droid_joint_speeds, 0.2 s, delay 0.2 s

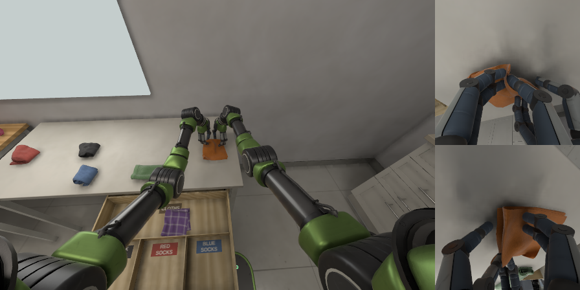R joints -10 57 33 24 -63 158, 760 -40 825, -22 14 -97, -85 -51 12, 50, tips 0 -34 145, 12 33 146, -12 33 147. L joints -11 46 56 22 -71 159, 741 32 850, -13 -11 -99, 83 -56 -5, 0, tips 0 7 147, 12 -10 147, -12 -8 148. Torso joints 527. Base. Head -3 49. Camera 114 -4 1531, 66 -3 -75, -5 -100 0

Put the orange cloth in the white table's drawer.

[-0.01, -0.08, 0.18, -0.10, -0.15, 0.08, 0.60, 0.000, 0.000, 0.000, 0.000, 0.000, 0.000, 0.000, 0.000, 0.000, 0.00, 0.00, 0.00, 0.00, 0.00, 0.00, 1.00, 0.000, 0.000, 0.000, 0.000, 0.000, 0.000, 0.000, 0.000, 0.000, 0.000, 0.000, 0.000, 0.00, 0.00, 0.00]
